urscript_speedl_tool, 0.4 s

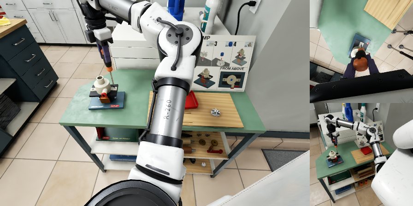R -206 321 546, -1 100 -2, 65 -1 -76, 31. Base. Head -24 48. Camera 591, 0 74 67, 100 0 0

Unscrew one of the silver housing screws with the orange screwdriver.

speedl(in_tool([0.001, 0.001, 0.009, 0.01, 0.00, 0.05]), a=5)
rq_move(205)
set_base([0.000, 0.000, 0.000])
set_head([0.00, 0.00])
